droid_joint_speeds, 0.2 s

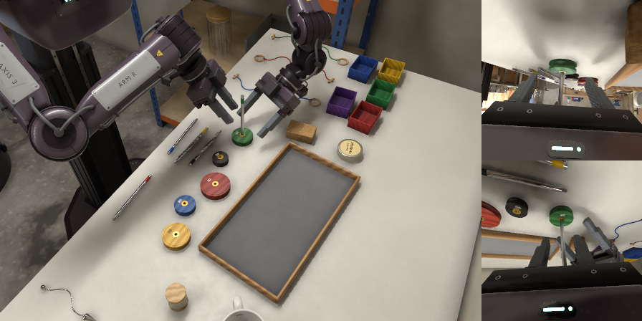R joints 47 6 -76 103 -80 -71 138, 396 119 891, 52 24 -82, -41 91 0, 40. L joints 76 51 -111 82 -44 47 17, 432 161 844, -27 -75 -60, 94 -34 0, 81. Torso joints 755. Camera 846 -446 1571, -38 51 -77, 81 59 0

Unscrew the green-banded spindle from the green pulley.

[-0.53, 0.01, 0.44, 0.04, 0.22, -0.36, -0.74, 0.64, 0.00, 0.00, 0.00, 0.00, 0.00, 0.00, 0.00, 0.26, 0.001]
